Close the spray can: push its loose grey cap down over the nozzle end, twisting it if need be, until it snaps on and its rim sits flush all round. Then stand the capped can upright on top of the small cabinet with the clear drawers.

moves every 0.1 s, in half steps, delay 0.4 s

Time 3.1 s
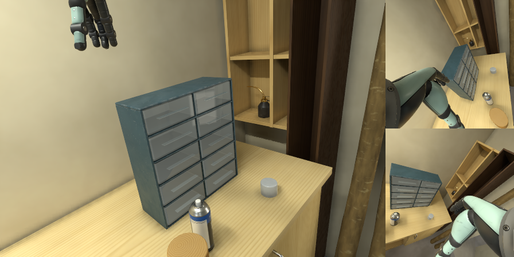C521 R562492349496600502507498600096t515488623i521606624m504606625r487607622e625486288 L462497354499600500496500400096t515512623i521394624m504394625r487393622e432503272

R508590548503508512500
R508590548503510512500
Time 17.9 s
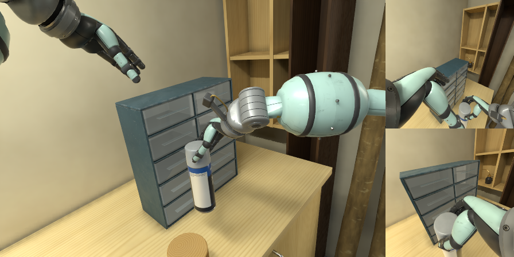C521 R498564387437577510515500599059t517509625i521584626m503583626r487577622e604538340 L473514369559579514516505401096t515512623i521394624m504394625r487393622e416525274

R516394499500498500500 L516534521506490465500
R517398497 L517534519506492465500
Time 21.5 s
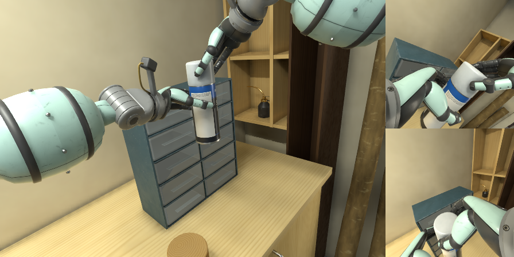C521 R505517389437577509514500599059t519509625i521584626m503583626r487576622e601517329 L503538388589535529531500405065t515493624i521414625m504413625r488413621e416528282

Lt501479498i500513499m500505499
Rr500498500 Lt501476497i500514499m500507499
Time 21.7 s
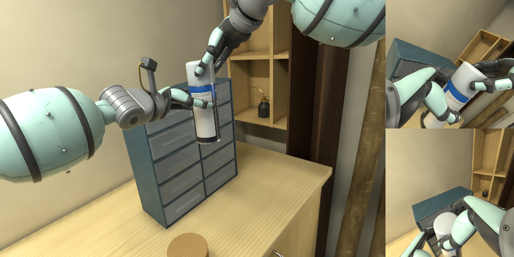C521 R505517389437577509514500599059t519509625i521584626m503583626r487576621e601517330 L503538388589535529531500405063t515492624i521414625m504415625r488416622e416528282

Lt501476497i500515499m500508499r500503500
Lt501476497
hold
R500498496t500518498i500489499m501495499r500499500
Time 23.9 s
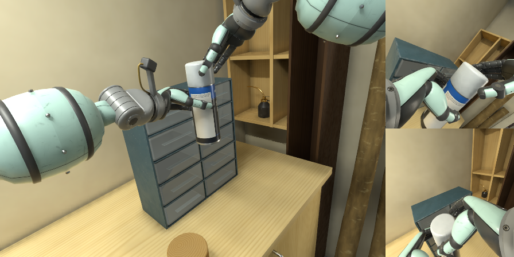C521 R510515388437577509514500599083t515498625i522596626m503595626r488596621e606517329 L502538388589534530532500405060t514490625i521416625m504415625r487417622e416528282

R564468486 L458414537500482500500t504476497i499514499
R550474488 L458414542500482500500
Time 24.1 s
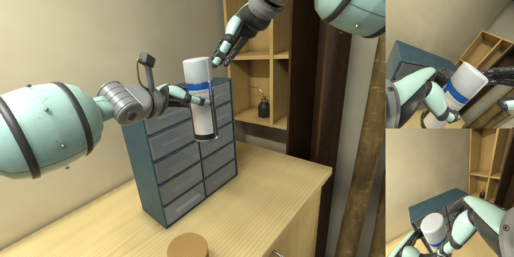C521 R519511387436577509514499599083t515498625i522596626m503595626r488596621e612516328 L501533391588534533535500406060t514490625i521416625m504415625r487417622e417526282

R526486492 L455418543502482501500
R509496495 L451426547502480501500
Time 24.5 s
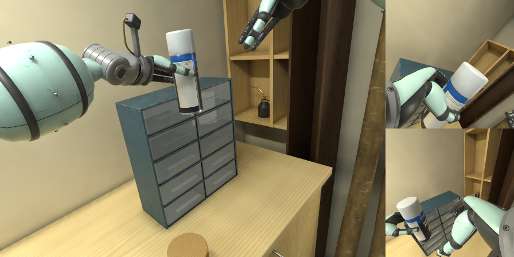C521 R533504385436577509514499599083t515498625i522596626m503595626r488596621e623515326 L491515401583535543546500411060t515490625i520416625m504415625r487417622e422518284

L434488568500472500500
L437502567500472500500
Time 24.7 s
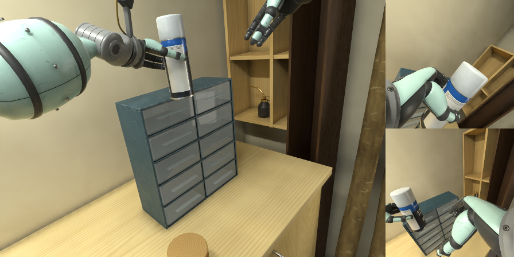C521 R535503385436577509514499599083t515498625i522596626m503595626r488596621e623515325 L486507407580535549553500415060t515491625i520416625m504416625r487417622e426515286

L444520557502476501500
L455532543502480501500
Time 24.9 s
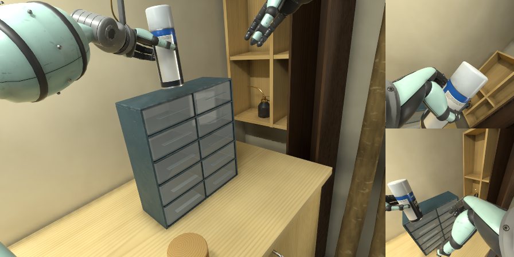C521 R534503385437577509514499599083t515498625i522596626m503595626r488596621e623514325 L479504415575535556560500420060t516491625i520416625m504416625r487417622e429512290

L474540521
L491536500501496498500
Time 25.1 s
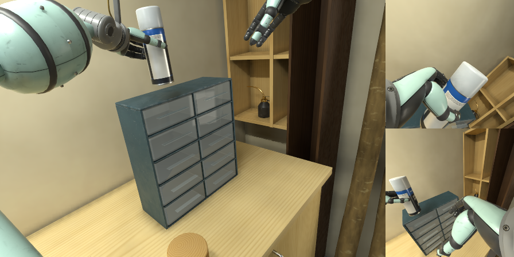C521 R534503385437577509514499599083t515498625i522596626m503595626r488596621e623514325 L471504424569535564568499427060t516491625i520416625m504416625r487417622e433510294

L497522492t501476497r501503499
L503504490
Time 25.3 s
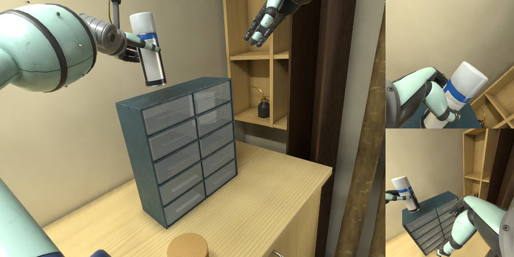C521 R534503385437577509514500599083t515498625i522596626m503595626r488596621e623514325 L466508430564535569573500432060t516491625i520416625m504416625r487417622e435509297

hold
hold
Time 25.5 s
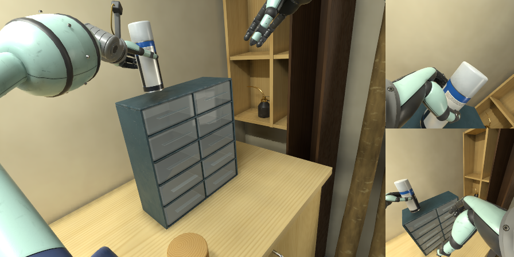C521 R534503385437577509514500599083t515498625i522596626m503595626r488596621e623514325 L465513431563535569574500433060t516491625i520416625m504416625r487417622e435510297

hold
hold
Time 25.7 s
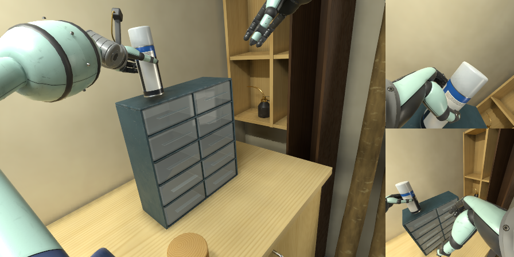C521 R534503385437577509514499599083t515498625i522596626m503595626r488596621e623514325 L465513431563535570574499433060t515491625i520416625m504416625r488417621e435510297

L500500491504500502500e509510533
L500502491507498503500e505512531
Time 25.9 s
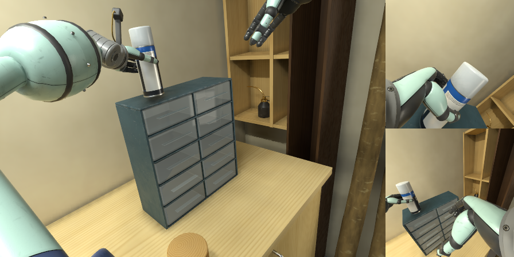C521 R534503385437577509514499599083t515498625i522596626m503595626r488596621e623514325 L465513431563535570574500433060t515491625i520416625m504416625r488417621e435509297

L502506492
L502508492502500501500
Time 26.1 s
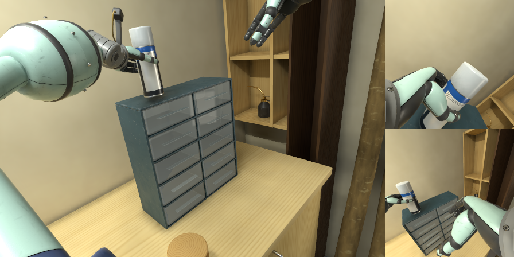C521 R534503385437577509514500599083t515498625i522596626m503595626r488596621e623514325 L465513431563535570574499433060t515491625i520416625m504416625r488417621e435509297

L502510492
L502510492e509514533
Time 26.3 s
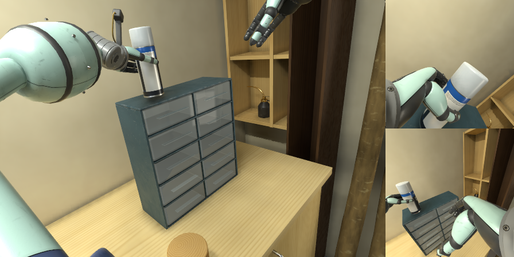C521 R534503385437577509514500599083t515498625i522596626m503595626r488596621e623514326 L465514431562534571575502434060t515491625i520416625m504416625r488417621e434510297

L502508492
L501510494
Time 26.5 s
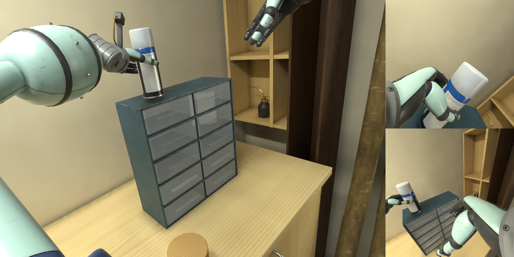C521 R534503385437577509514499599083t515498625i522596626m503595626r488596621e623514326 L465515431562534571575503434060t515491625i520416625m504416625r488417621e434511296

L501512494
R502500496 L501496494
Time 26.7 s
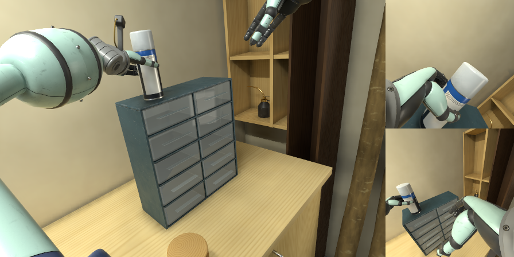C521 R534503385437577509514500599083t515498625i522596626m503595626r488596621e623514326 L465516431562534571575503434060t515491625i520416625m504416625r488417621e433511297

L501496494
hold
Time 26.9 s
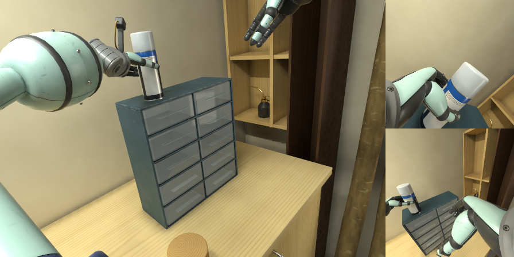C521 R534503385437577509514500599083t515498625i522596626m503595626r488596621e623514326 L465517431562533571575503434060t515491625i521416625m504416625r488417621e433512297

hold
hold
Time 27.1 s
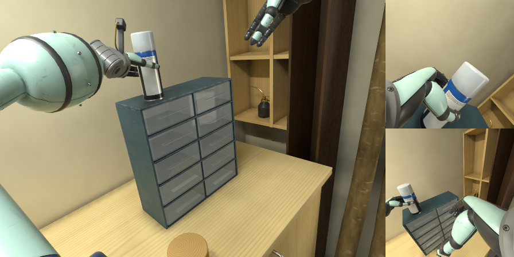C521 R535503385437577509514499599083t515498625i522596626m503595626r488596621e623515326 L465517431562533571575503434060t515491625i521416625m504416625r488417621e433512297

R499498493 Lt503475497r499503500
L500500496t502485499i500508500m500504500r500502500
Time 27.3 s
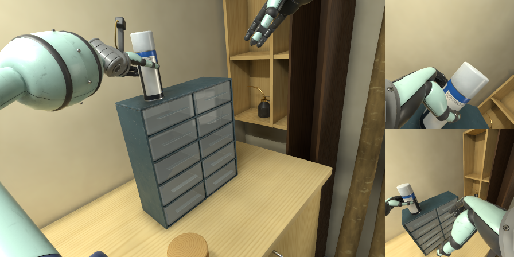C521 R535504385437577509514500599083t515498625i522596626m503595626r488596621e624515326 L465517431562534571575503434060t515491625i520416625m504416625r488417621e433512297

Lt500498500i500501500m500501500r500501500
Lt500501500i500499500m500499500r501499500
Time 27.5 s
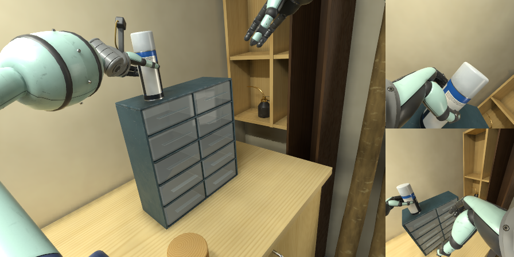C521 R535503385437577509514500599083t515498625i522596626m503595626r488596621e624515326 L465517431562534571575503434060t515491625i520416625m504416625r488417621e433512297

hold
Lt500499500i500499500m500499500r500498500
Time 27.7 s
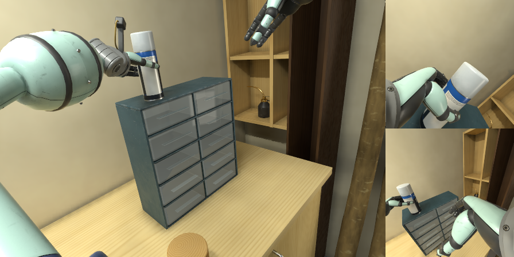C521 R534503385437577509514500599083t515498625i522596626m503595626r488596621e623515326 L465517431562534571575503434060t515491625i520416625m504415625r487417621e433512297

Lt501500500i500499500m500498500r500498500
Lt500503500i500496500m500496500r500495500
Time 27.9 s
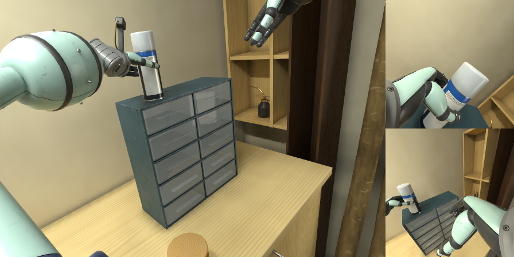C521 R534503385437577509514499599083t515498625i522596626m503595626r488596621e623515326 L465517431562534571575503434063t515493625i520415626m504415625r488417621e433512297

Lt500508500i500492500m500493500r500491500
Lt500511500i500490500m500491500r500489500
Lt500507500
hold
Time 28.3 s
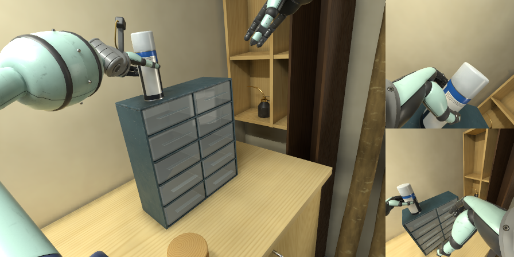C521 R535503385437577509514499599083t515498625i522596626m503595626r488596621e623515326 L465517431562533571575503434065t515494625i520414626m504413625r488415621e433512297

hold
L497496488
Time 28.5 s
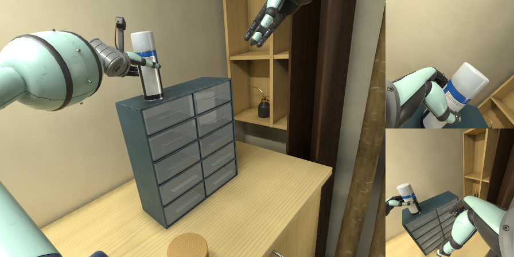C521 R534503385437577509514499599083t515498625i522596626m503595626r488596621e623515326 L465517431562533571575503434074t515498625i521409626m504409625r488409621e433512297

L485488475
L472480462r499500500
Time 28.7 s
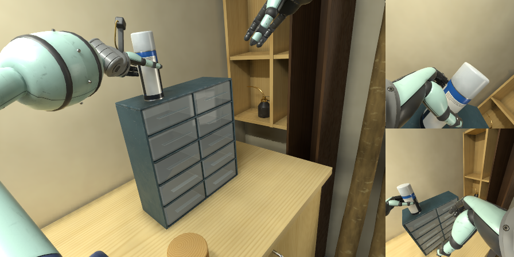C521 R534503385437577509514499599083t515498625i522596626m503595626r488596621e623515326 L465517431562534571575503434084t515503625i521404626m504404625r488403621e433512297

R499498493 L462474449
L459472443
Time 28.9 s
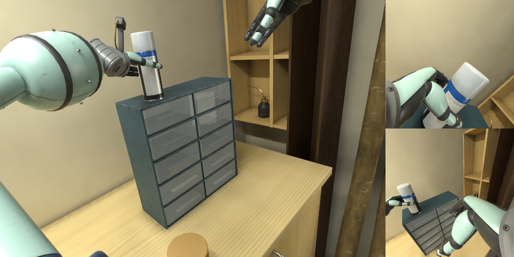C521 R535503385437577509514500599083t515498625i522596626m503595626r488596621e623515326 L465516431562534571575503434084t515503625i521404626m504404625r488403621e433512296

L457470442
L458472444
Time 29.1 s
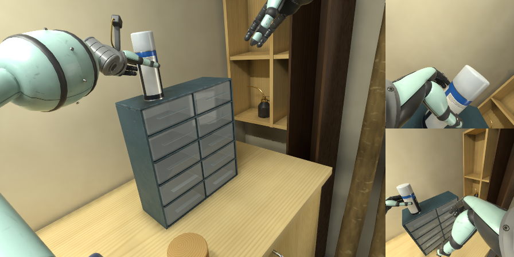C521 R535504385437577509514500599083t515498625i522596626m503595626r488596621e623515326 L462514428562533571575503434084t515503625i521404626m504404625r488403621e430513293

L459472447
L462474451
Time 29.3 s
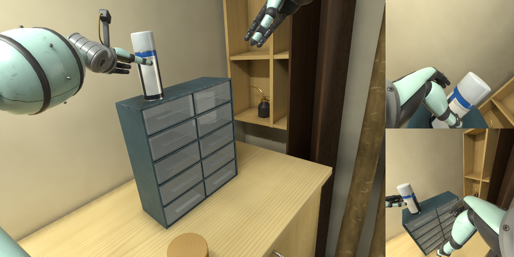C521 R534503385437577509514499599083t515498625i522596626m503595626r488596621e623515326 L457511422562533571575503434084t515503625i521404626m504404625r487403621e426515289

L469478459
L479484470
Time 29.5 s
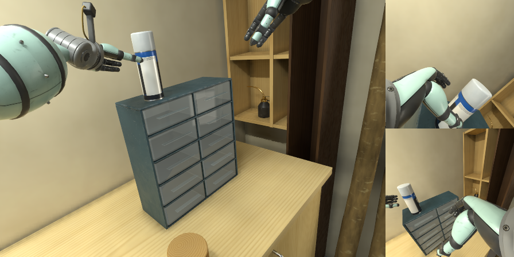C521 R534503384437577509514499599083t515498625i522596626m503595626r488596621e624515326 L452508416562533571575503434084t515503625i521404626m504404625r487403621e423518284

L491492482
hold
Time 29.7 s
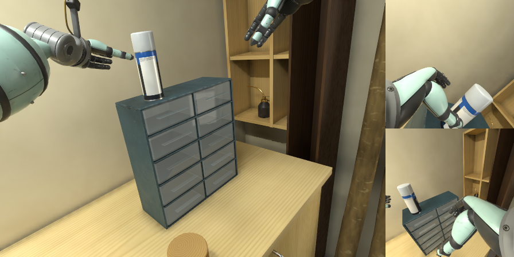C521 R535503385437577509514500599083t515498625i522596626m503595626r488596621e624515326 L448505411562533571575503434084t515503625i521404626m504404625r487403621e420520281

hold
hold
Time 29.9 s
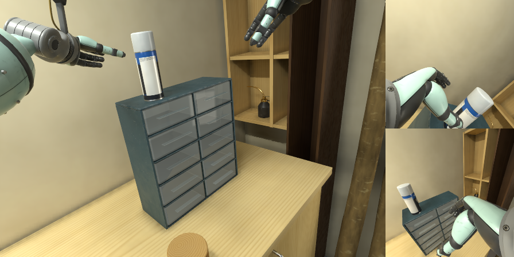C521 R534503385437577509514499599083t515498625i522596626m503595626r488596621e624515326 L445503408562533571575503434084t515503625i521404626m504404625r487403621e419522279

hold
hold
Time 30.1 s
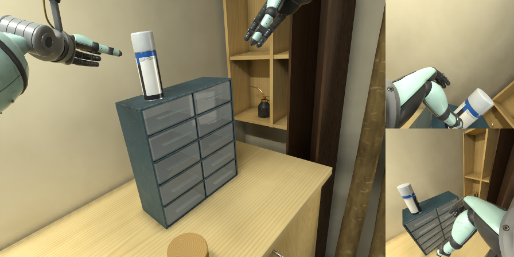C521 R534503385437577509514499599083t515498625i522596626m503595626r488596621e624515326 L445503408562533571575503434084t515503625i521404626m504404625r487403621e418522279

L501498494
hold
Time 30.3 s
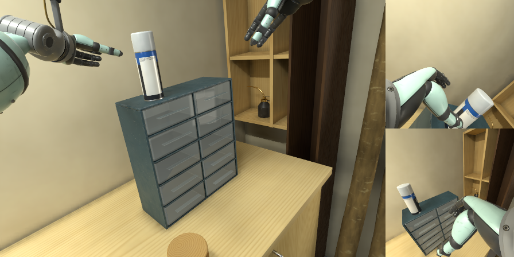C521 R535504385437577509514500599083t515498625i522596626m503595626r488596621e623515326 L445503408562534571575503434084t515503625i521404626m504404625r487403621e418522279

hold
hold
hold
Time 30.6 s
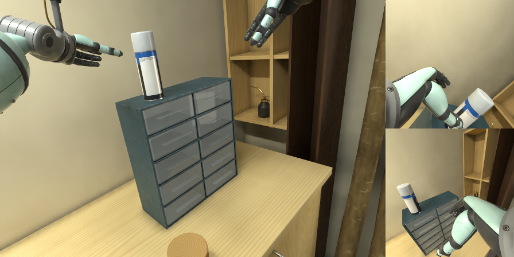C521 R534503385437577509514499599083t515498625i522596626m503595626r488596621e623515326 L445503408562534571575503434084t515503625i521404626m504404625r487403621e418522279

hold
hold
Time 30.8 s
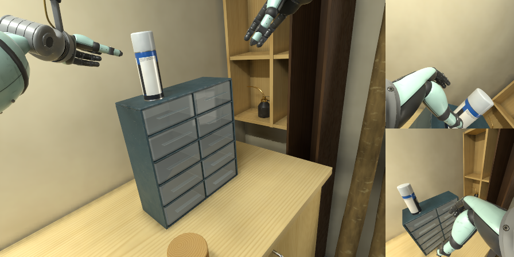C521 R535503385437577509514499599083t515498625i522596626m503595626r488596621e623515326 L445503408562533571575503434084t515503625i521404626m504404625r487403621e419522279

hold
hold
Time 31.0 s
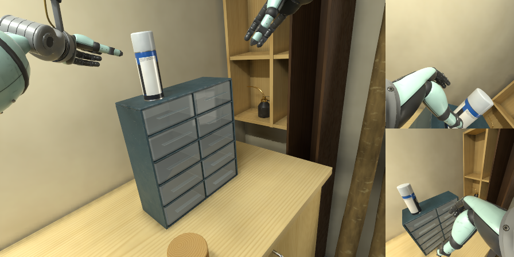C521 R535503385437577509514499599083t515498625i522596626m503595626r488596621e623515326 L445503408562534571575503434084t515503625i521404626m504404625r487403621e419522279

hold
hold
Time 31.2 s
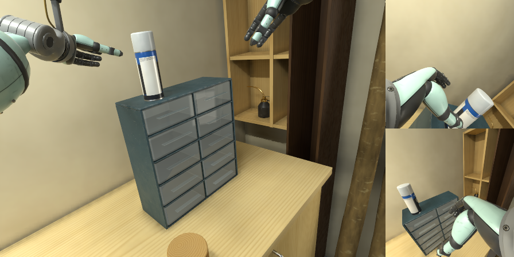C521 R534503385437577509514499599083t515498625i522596626m503595626r488596621e623515326 L445503408562534571575503434084t515503625i521404626m504404625r487403621e419522279

hold
hold
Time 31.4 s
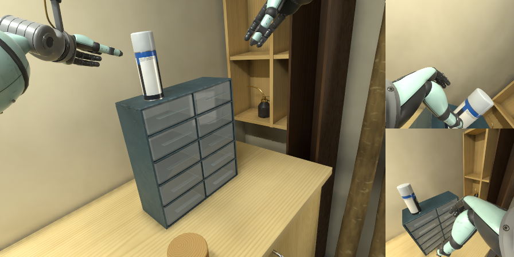C521 R534503385437577509514499599083t515498625i522596626m503595626r488596621e623515326 L445503408562534571575503434084t515503625i521404626m504404625r487403621e419522279

done
